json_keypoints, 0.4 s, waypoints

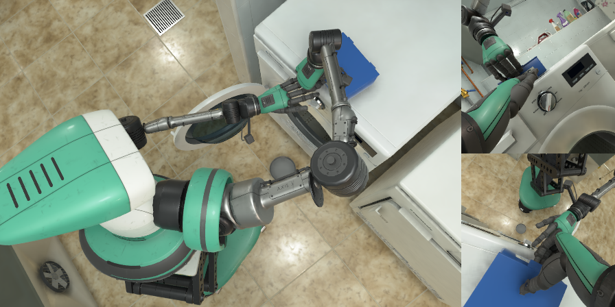R 492 -446 897, 30 -42 -86, -50 70 -51, 35, tips 20 -12 123, 20 37 110, 5 39 111, -10 39 110, -27 67 109. L 452 -381 796, 25 -66 -71, -25 66 -70, 27, tips 56 -104 74, 26 -140 101, 4 -151 106, -18 -145 98, -40 -123 85. Camera 42 -378 1904, 20 17 -97, 13 -98 -15
{"right": {"points": [455.8, -395.8, 999.6, 505.6, -464.9, 910.7, 478.2, -426.7, 882.6], "thumb": [19.9, -11.7, 122.9], "index": [20.0, 37.1, 110.2], "middle": [5.0, 38.9, 110.6], "ring": [-10.3, 39.5, 109.6], "little": [-27.4, 67.3, 109.3]}, "left": {"points": [421.4, -302.4, 881.3, 445.6, -365.9, 779.7, 457.4, -396.9, 812.7], "thumb": [55.5, -103.7, 74.0], "index": [26.5, -140.4, 100.8], "middle": [4.3, -150.5, 105.8], "ring": [-17.9, -144.7, 97.5], "little": [-40.2, -123.1, 84.8]}}

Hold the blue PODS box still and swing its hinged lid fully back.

{"right": {"points": [449.9, -394.6, 1000.1, 497.1, -456.3, 906.4, 476.4, -428.7, 886.3], "thumb": [21.6, -4.7, 124.7], "index": [20.0, 33.1, 106.8], "middle": [5.0, 38.0, 109.6], "ring": [-10.4, 38.0, 108.2], "little": [-27.9, 67.3, 108.8]}, "left": {"points": [424.5, -305.3, 881.9, 448.7, -368.9, 780.4, 460.5, -399.8, 813.2], "thumb": [55.6, -103.7, 73.9], "index": [26.9, -143.3, 97.0], "middle": [4.1, -154.1, 101.2], "ring": [-17.8, -144.7, 97.5], "little": [-40.1, -122.6, 85.4]}}
